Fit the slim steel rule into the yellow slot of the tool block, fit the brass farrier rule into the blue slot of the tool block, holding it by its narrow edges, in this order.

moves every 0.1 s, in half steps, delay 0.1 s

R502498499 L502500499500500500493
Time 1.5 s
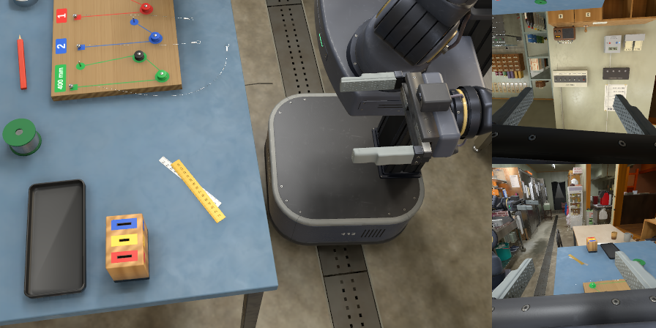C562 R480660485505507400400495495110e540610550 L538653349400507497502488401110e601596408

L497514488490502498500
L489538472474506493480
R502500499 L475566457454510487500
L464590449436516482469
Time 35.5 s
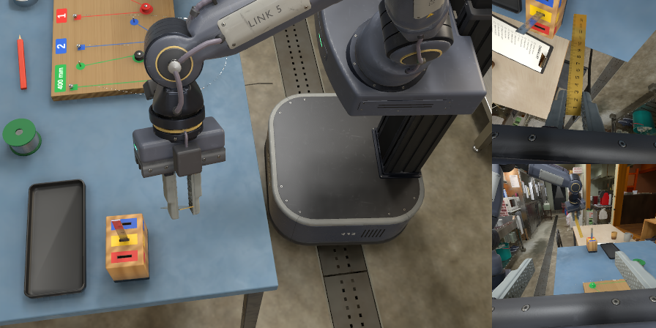C562 R480660485505507400400496495110e540610550 L482679327503584445594516529019e551604383

L418484537453518472500e403534556
L424494537457514476500
L438506523470508484500
L450518507485504492500
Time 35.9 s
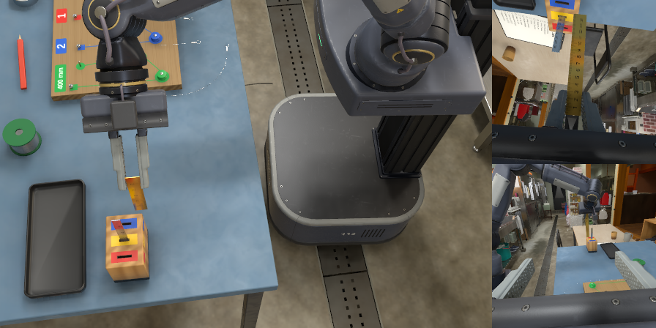C562 R479660485505507400400496495110e541610550 L465676334508560421599503513019e532610393

L464520495
L484512494
hold
hold
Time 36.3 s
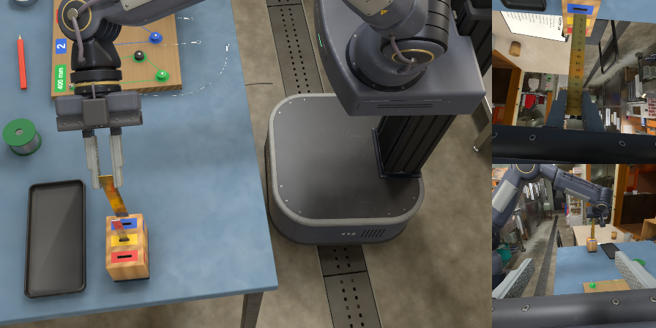C562 R479660485505507400400496495110e541610550 L457679335509555417599500511019e523617396

hold
L504500498
L505504496
L504508494
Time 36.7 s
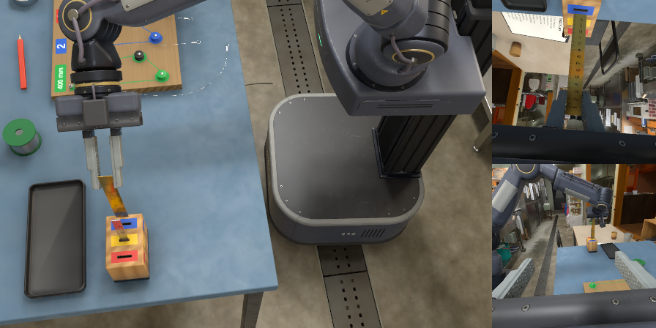C562 R480660485505507400400496495110e541610550 L457679335509555417599500511019e523616396

L504508494
L504508494
L503508496
L502510499
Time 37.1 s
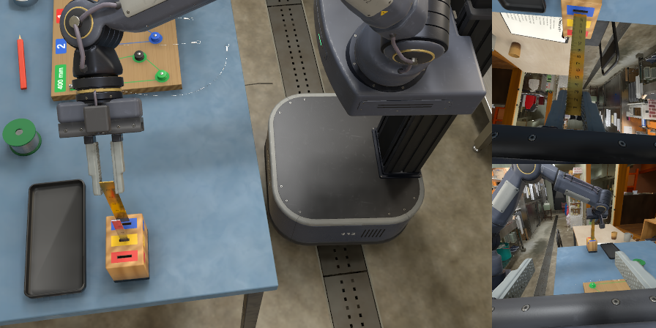C562 R480660485505507400400496495110e541610550 L457681334509555417599500511019e523617395

L503512501
L502512499
L502510499
L503508501
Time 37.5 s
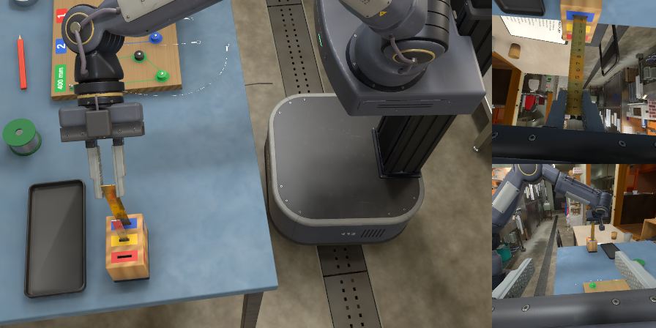C562 R480660485505507400400496495110e541610550 L457684334509555417599500511019e522618396

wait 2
L502498499
hold
L502504499
L503518501
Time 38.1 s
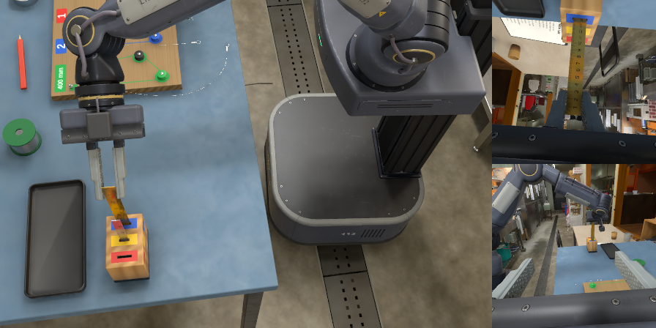C562 R480660485505507400400496495110e541610550 L457685334509555417599500511019e522618395

L503534501
L503546501
L502550499
L502542499
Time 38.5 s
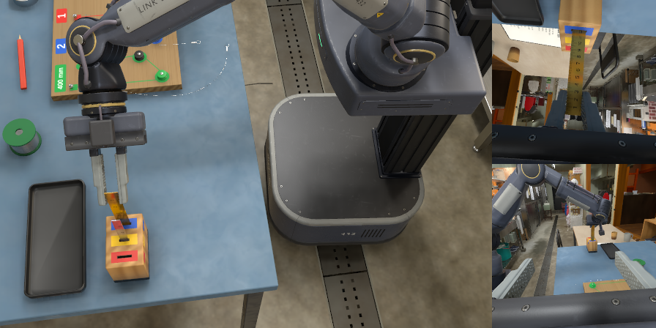C562 R480660485505507400400496495110e541610550 L457691334509555417599500511019e519620396

L503532501
L503520501
L503514501
L502508499
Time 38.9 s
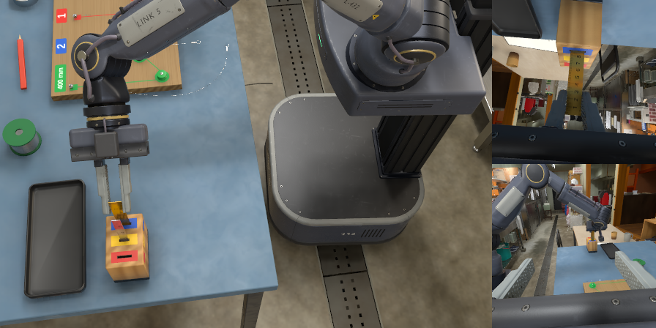C562 R480660485505507400400496495110e541610550 L457698334509555417599500511019e517623396

L502504499
L502502499
L503504501
hold
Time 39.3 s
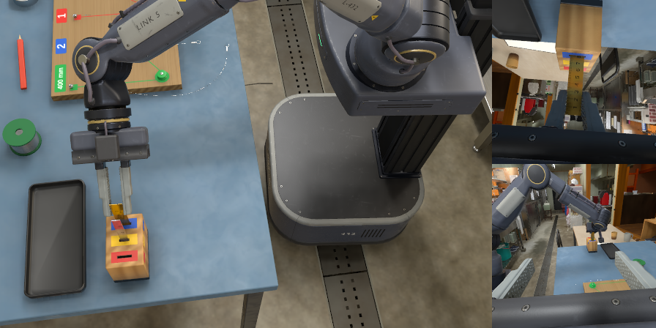C562 R480660485505507400400496495110e541610550 L457700333509555417599500511019e516624396

hold
hold
L502502499500500500518
hold
hold
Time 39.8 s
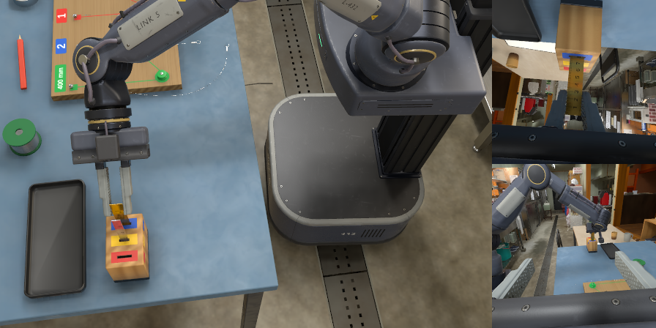C562 R480660485505507400400495495110e541610550 L457700334509554417599500511019e516624396

hold
hold
hold
L502492504
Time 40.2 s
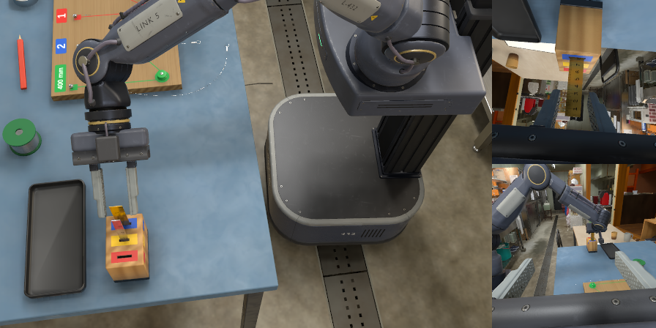C562 R480660485505507400400496495110e541610550 L457701333509554417599500511037e516624396

L501478511
L500460522
L500442531
L499434538
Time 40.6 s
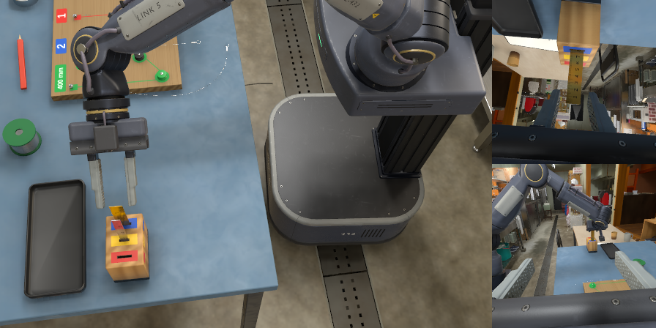C562 R480660485505507400400496495110e541610550 L457695337509555417599500511037e517622397

L498430541
L497434544
L497440539
L499450534
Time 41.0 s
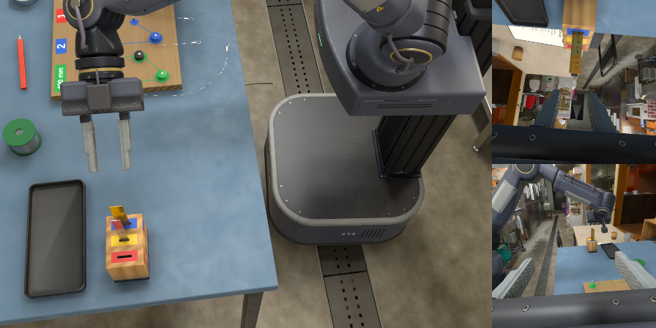C562 R480660485505507400400496495110e541610550 L456682345509555417599500511037e522617400

L500460527
L501472520
L502486508
hold
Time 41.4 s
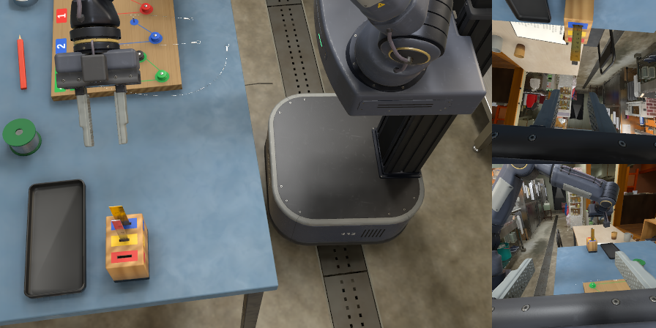C562 R480660485505507400400496495110e541610550 L456674350509555417599500511037e524615402

hold
hold
hold
hold
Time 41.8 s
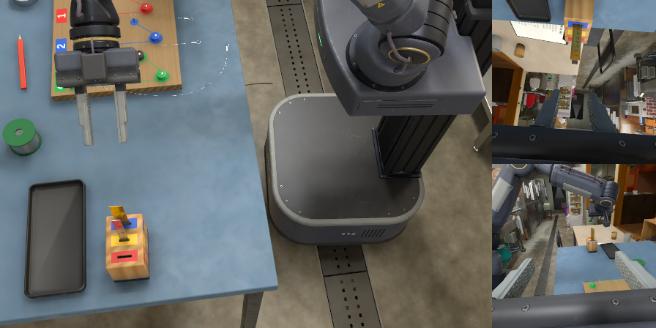C562 R480660485505507400400496495110e541610550 L456674350509554417599500511037e524614402

hold
hold
hold
hold
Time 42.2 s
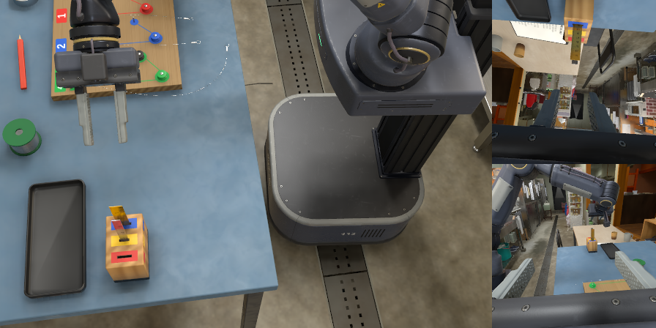C562 R480660485505507400400496495110e541610550 L456674350509554417599500511037e524614402

done
